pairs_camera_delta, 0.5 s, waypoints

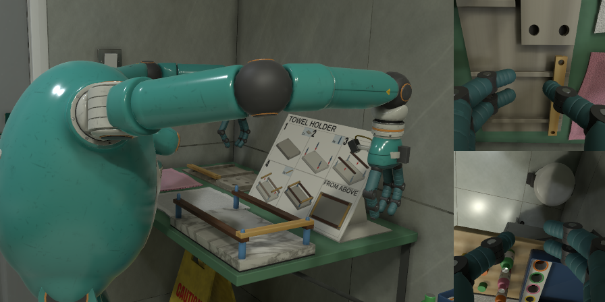R 304 115 1096, -3 98 21, 69 -14 71, 29, tips 0 -24 145, 12 23 146, -12 23 146. L 22 -28 1931, -4 98 20, -86 7 -51, 28, tips 0 23 145, 12 -22 147, -12 -22 146. Base. Camera 507, 3 -98 -21

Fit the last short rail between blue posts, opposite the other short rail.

R: position x=-1 y=-1 z=+0 rotation rx=+0.0 ry=+0.0 rz=-0.1 grip=+1 thumb thumb_x=+0 thumb_y=+0 thumb_z=+0 index index_x=+0 index_y=+0 index_z=+0 middle middle_x=+0 middle_y=+0 middle_z=+0 | L: position x=-1 y=-1 z=-1 rotation rx=+0.0 ry=+0.0 rz=-0.1 grip=-1 thumb thumb_x=+0 thumb_y=+0 thumb_z=+0 index index_x=+0 index_y=+0 index_z=+0 middle middle_x=+0 middle_y=+0 middle_z=+0 | base forward=-40 left=-7 turn_left=+3.4
